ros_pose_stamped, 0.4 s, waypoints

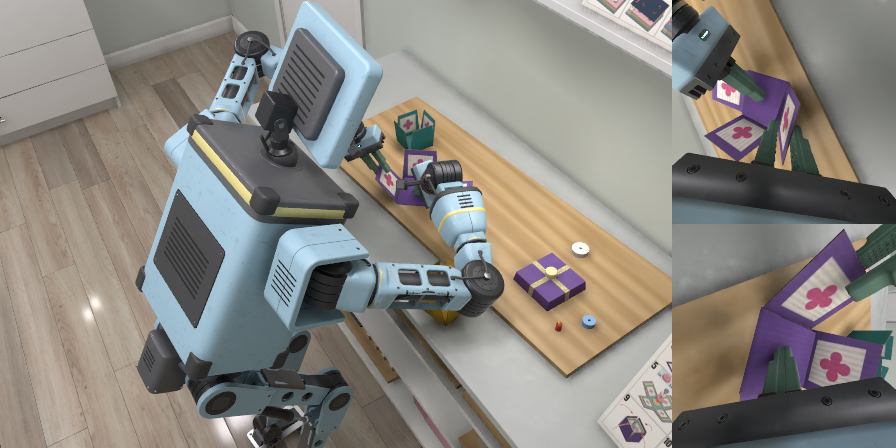R 521 32 36, 11 64 -76, 12 75 65, 0. L 463 110 92, 37 -35 -86, -61 61 -50, 17. Base. Camera -309 -1058 1267, 33 63 -70, 84 -54 -8
right_pose: {position: {x: 0.5207, y: 0.0315, z: 0.0365}, orientation: {x: 0.074, y: 0.935, z: 0.345, w: 0.030}}
right_gripper: {position: 0.0000}
left_pose: {position: {x: 0.4626, y: 0.1102, z: 0.0920}, orientation: {x: -0.373, y: 0.890, z: -0.239, w: 0.106}}
left_gripper: {position: 0.0172}
base: {forward: 0.0000, left: 0.0000, turn_left: 0.000}

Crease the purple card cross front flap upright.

right_pose: {position: {x: 0.5215, y: 0.0318, z: 0.0324}, orientation: {x: 0.076, y: 0.936, z: 0.343, w: 0.030}}
left_pose: {position: {x: 0.4616, y: 0.1122, z: 0.0962}, orientation: {x: -0.374, y: 0.889, z: -0.239, w: 0.108}}
left_gripper: {position: 0.0243}
base: {forward: 0.0001, left: 0.0001, turn_left: 0.000}
